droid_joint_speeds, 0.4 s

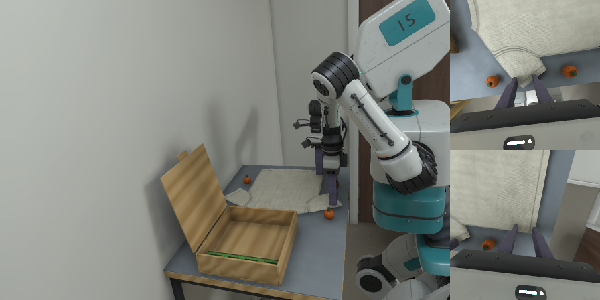R joints 137 39 -128 128 -64 66 69, 339 -163 26, 1 1 -100, 5 -100 -1, 40. L joints 149 10 -125 131 -44 47 86, 260 54 25, 0 0 -100, 5 -100 0, 42. Torso joints 195. Base. Camera 120 1075 609, 43 -83 -34, -90 -41 -14

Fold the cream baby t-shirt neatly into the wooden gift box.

[-0.05, -0.02, -0.03, 0.01, -0.07, -0.06, 0.04, 0.69, -0.03, -0.05, -0.04, 0.01, -0.05, -0.08, 0.03, 0.67, 0.000, 0.000, 0.000, 0.000]
